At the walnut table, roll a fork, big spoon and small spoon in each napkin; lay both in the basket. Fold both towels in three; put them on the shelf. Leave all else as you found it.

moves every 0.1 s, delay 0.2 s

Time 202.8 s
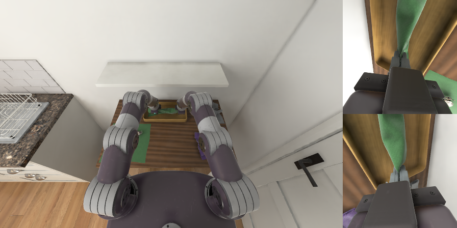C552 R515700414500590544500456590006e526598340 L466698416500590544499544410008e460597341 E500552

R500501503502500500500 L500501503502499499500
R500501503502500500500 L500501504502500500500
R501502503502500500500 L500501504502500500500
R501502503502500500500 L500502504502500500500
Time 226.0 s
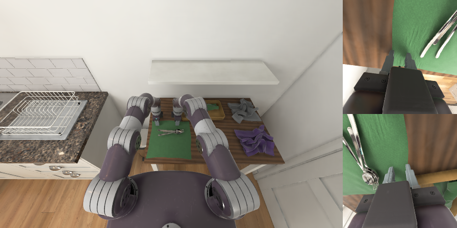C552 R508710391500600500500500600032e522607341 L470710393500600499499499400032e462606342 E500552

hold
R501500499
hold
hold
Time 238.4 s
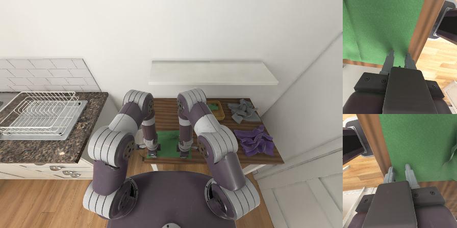C552 R516712328500600500500500600031e514585331 L469711331500600500499500400031e468584328 E500552

R500501499
R500501499 L500501499
L500501499
R500501499500500500497 L500501500500500500497
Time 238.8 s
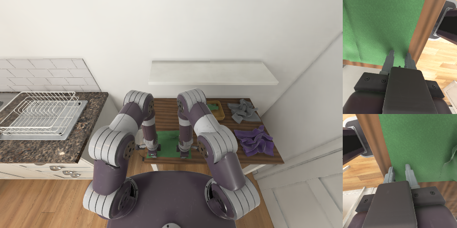C552 R515712328500600500500500600031e514585331 L469711331500600500499500400031e468585328 E500552

L500501500
R500501501500500501496 L500501500500500500495
L500502501
R500501502501500500496 L500501501500500500496
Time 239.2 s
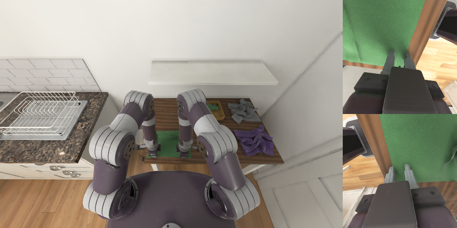C552 R515712328500600500500500600024e514585331 L469712332500600500499500400024e468585329 E500552

R500501502 L500501502
R500501502500500500496 L500501502500500500496
R500501502
R500501502501500500496 L500501501500500500496
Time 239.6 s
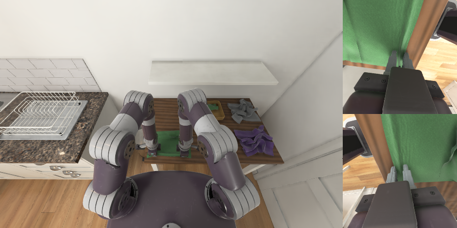C552 R516712329500600500500500600016e515585332 L469712333500600500500500400016e468585329 E500552

R500501502501500500500 L500501502
R500501501500500500496 L500501502500500500497
R500501501
R500501502501500500497 L500501501500500500497
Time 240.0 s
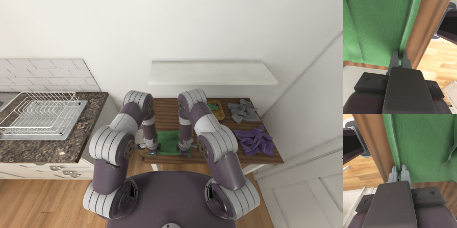C552 R515712330500600500500500600007e515585332 L469712334500600500500500400009e467585330 E500552

R500501502 L500501501
R501501502500500500497 L501501501500500500497
R501501502 L501501502
hold
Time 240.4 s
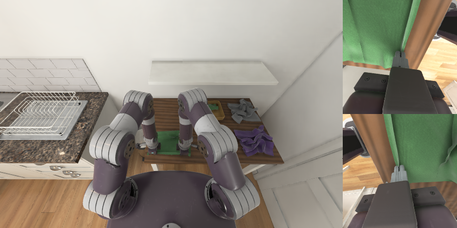C552 R516712331500600500500500600002e515585332 L468712334500600500500500400002e467585330 E500552

R500500501 L500501501
hold
R500501499
R500501499
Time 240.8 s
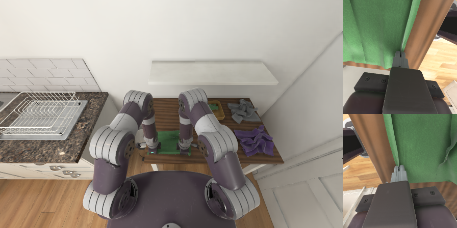C552 R516712332500600500500500600002e515585332 L469712335500600500500500400002e467585330 E500552

hold
hold
R500499500 L500499500
R500496500 L500496500
R500492501 L500492500
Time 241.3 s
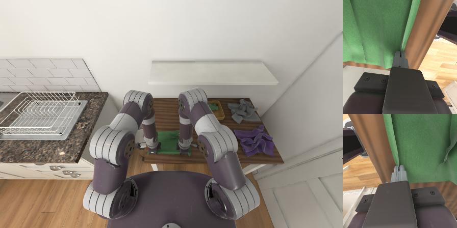C552 R515712332500600500500500600002e515585332 L469712335500600500500500400002e467585330 E500552

R500489501 L501488501
R500487502 L501486502
R500486503 L500485502
R501486504 L500485503
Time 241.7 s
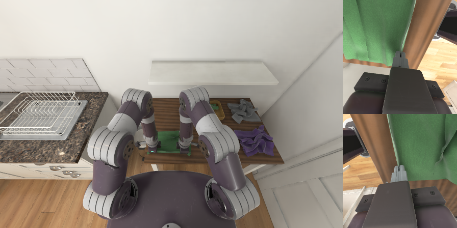C552 R515709332500600500500500600002e516582331 L469708335500600500500500400002e467582328 E500552

R500486506 L501485505
R500487507 L501486507500500500500
R500487508501500500500 L501487508
R500488509 L500488509
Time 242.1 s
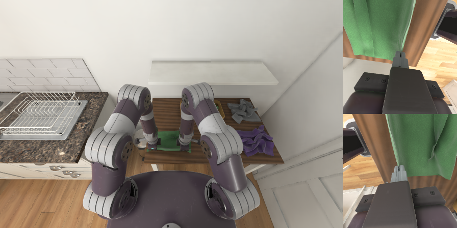C552 R515703335500600500500500600002e518577329 L469702337500600500500500400002e466576327 E500552

R500488509 L499488509
R500488509 L500488510
R501488510 L500488510
R501488511 L500489510
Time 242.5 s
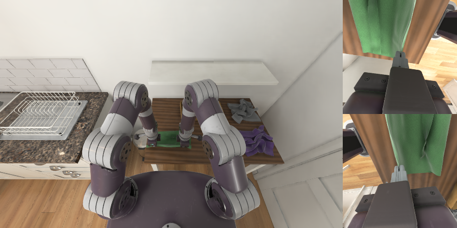C552 R515698339500600500500500600002e520572327 L469697342500600500500500400002e465572325 E500552

R500489511 L500490511
R500491512 L500491512
R500493512 L500492513
R500494513 L500494514
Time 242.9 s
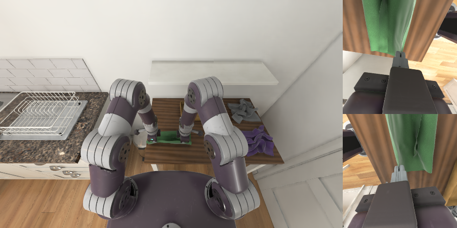C552 R515693344500600500500500600002e522569326 L469692347500600500500500400002e464569324 E500552

R500494514 L500495514
R501495514 L500495514
R501495514 L500495514501500501500
R500495514 L500495514
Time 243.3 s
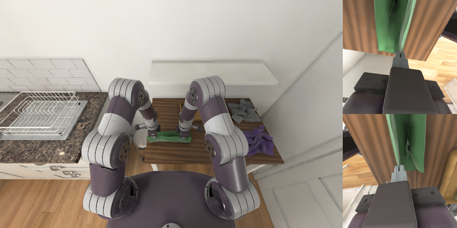C552 R515691350500600500500500600002e523568326 L469690353500600500500500400002e463569325 E500552

R500496514 L500496514
R500497514 L500498514
R500499514 L501499514
R501501514 L500501514
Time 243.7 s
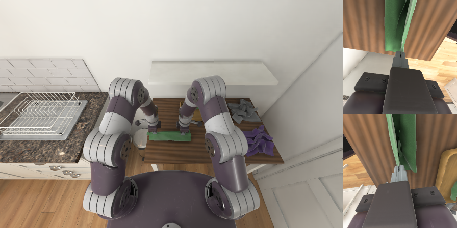C552 R516689357500600500500500600002e524569327 L469688360499600500500500400002e462570326 E500552

R501502514 L500502514
R500503514 L500503514
R500503514 L500503514
R500503514 L500504514
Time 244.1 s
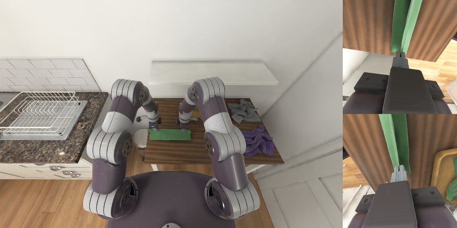C552 R516690364500600500500500600002e525573330 L469689367499600500499500400002e462574329 E500552

R500504514 L500504514
R500504514 L500504514
R500505514 L500505513
R501506513 L500506513
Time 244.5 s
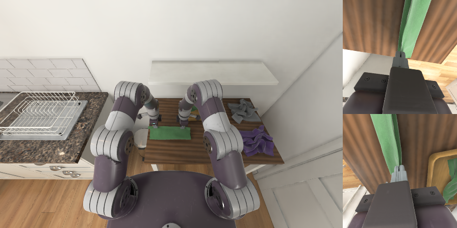C552 R516692370500600500500500600002e526576332 L469691373499600500500500400002e462577331 E500552

R501506512 L500506512
R500507512 L500507512
R500508512 L500508512
R500508512 L500508512
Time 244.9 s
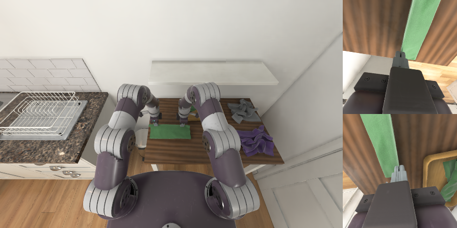C552 R516695376500600500500500600002e526581335 L469694379500600500499500400002e462582334 E500552

R500508512 L500508512
R500508512 L500508512
R501508512 L500508512
R501508511 L500509511
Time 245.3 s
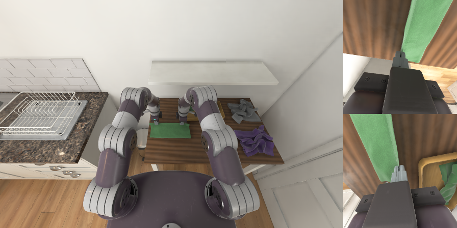C552 R516699382500600500500500600002e526587337 L469698385499600500499500400002e462589337 E500552

R500508511 L500509511
R500508510 L500507510
R500507509 L499506508
R500505506 L499505506
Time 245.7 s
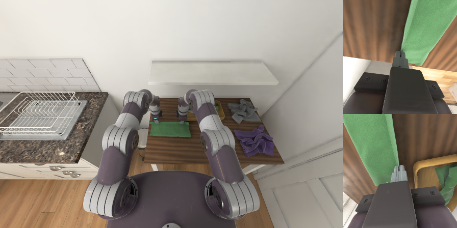C552 R516703387500600500500500600002e526594339 L469702390500600500500500400002e461596340 E500552

R500502503 L500503504
R500500501
Re500503500 Le500499505
hold
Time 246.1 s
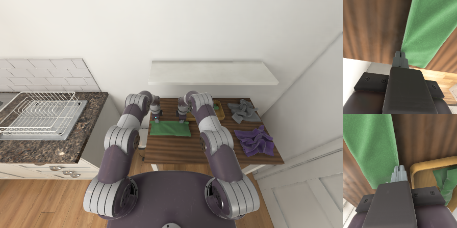C552 R516705390500600500500500600002e527599340 L469704393500600500499500400002e461600341 E500552

hold
hold
hold
R501499499
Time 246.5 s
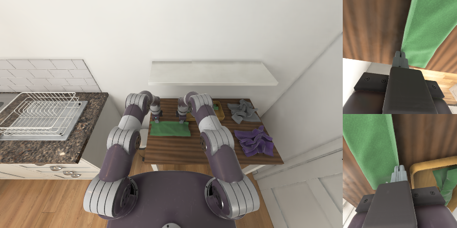C552 R516707390500600500500500600002e527600341 L469705393500600501499501400002e461600342 E500552

L500499498
hold
hold
hold
hold
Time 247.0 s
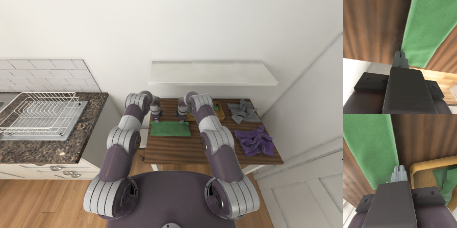C552 R516707390500600500500500600002e527600341 L469705392500600501499501400002e461600342 E500552

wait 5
R500500499
L500500498
R499501498 L500502498
R499502498 L500503498
R500503498 L500502498499500500500
R500503498500500499500 L500502498
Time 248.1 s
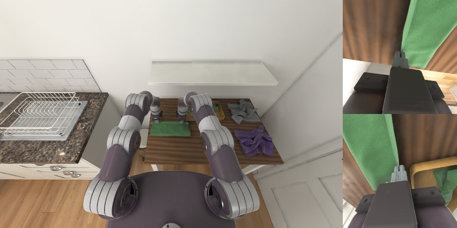C552 R515707390500600500500500600002e527601341 L469706392500600500499500400002e461600342 E500552

R500502498 L500502499
R499501498500500500500 L500501499
hold
hold
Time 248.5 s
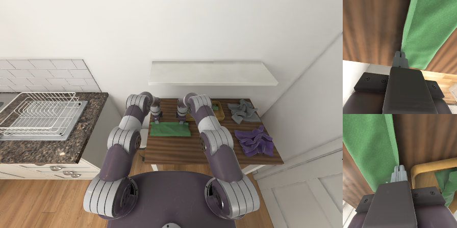C552 R515709389500600500500500600002e526602341 L469707392500600499499499400002e462602342 E500552

hold
R501499499500500500510 L500499499500500499510
R501499499500500500508 L500499499500500499508
R500499499
hold
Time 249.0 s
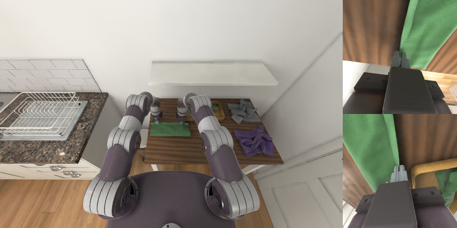C552 R515709389500600500500500600012e526602341 L469707392500600500499500400012e461602342 E500552

R500499499500500500508 L500499498500499500508
hold
hold
hold
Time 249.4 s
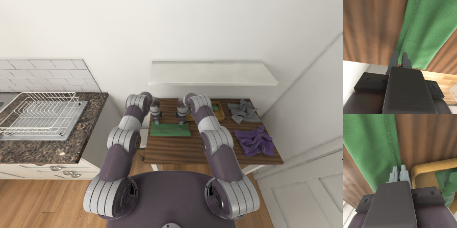C552 R515709389500600500500500600016e526602341 L469708392500600499500499400018e461602342 E500552

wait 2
R500496498 L500497499
R500493497 L500494498
R501489496 L500491496501501501500
R502486494500500500505 L500488494501501501505
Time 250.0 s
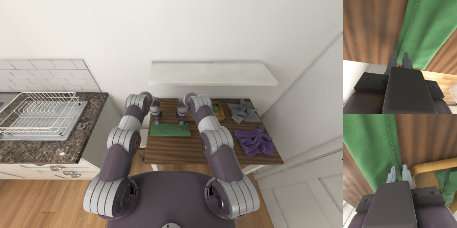C552 R515708389500600500501500600017e526602341 L469707392500600499500499400018e461602342 E500552

R504486492 L499488492
R505488488500500500514 L498489490500500500510
R506490485 L497492487
R508493483500500500511 L496494484500500500511
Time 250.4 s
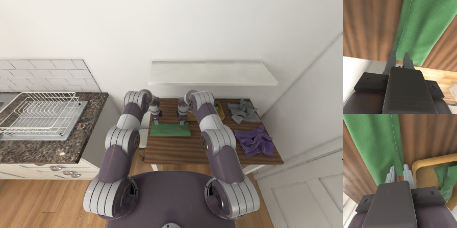C552 R516703387500600500501500600033e527596340 L469703389500600500499500400033e461596341 E500552

R509496481 L496496482
R510497480500500500510 L496497481500500500510
R510498480 L495497481
R510498480500500500508 L495498481500500500508
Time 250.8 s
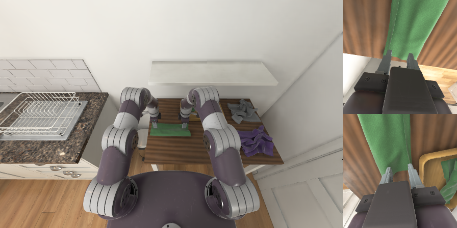C552 R520700379500600501500499600054e528588337 L467701383500600501500501400054e461590339 E500552

R509498481 L496498482
R508498484499500500503 L497498484499500500503
R506499488 L497498488
R504499492 L498499492
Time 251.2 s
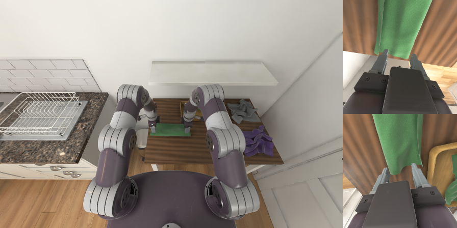C552 R524700371500600501500499600065e530583335 L465700375500600501500501400065e460585337 E500552

R502499495
hold
hold
R500501499 L500501499
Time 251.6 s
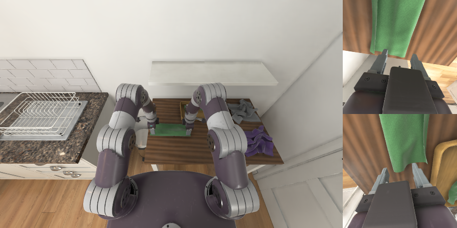C552 R525700369500600500501500600065e531581335 L464700373500600500500500400065e459583337 E500552

R499504499 L500503499
R499507499 L500506499
R499509498 L500508500
R500511498 L500510500
R500513498 L500511499
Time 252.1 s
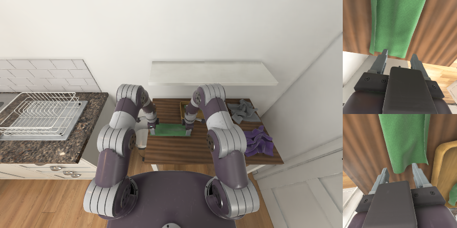C552 R525702369500600500501500600065e531583335 L464702373500600500500500400065e459585337 E500552

R499514498 L501512499
R499513499 L501512500
R499512499 L500510500
R499510499 L500509500
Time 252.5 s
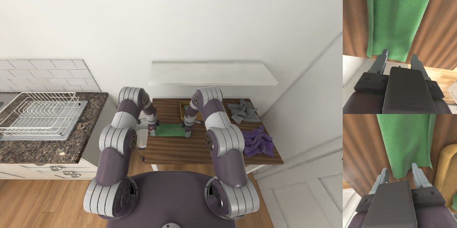C552 R525708368500600500501500600065e531588337 L465707373500600500500500400065e460589339 E500552

R499507498 L500506500
R500504498 L500504499
R500502499
hold
